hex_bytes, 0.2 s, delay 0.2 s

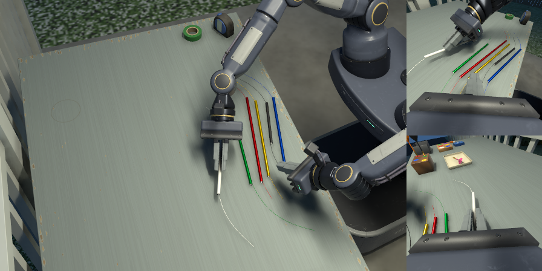R 27 1154 756, -6 54 -84, -100 0 7, 8. L 190 1132 739, -59 57 56, 69 0 72, 0. Camera 1196, -1 80 60, 100 2 0

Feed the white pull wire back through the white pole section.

7B27EB861800800800EED800800800800800800F87
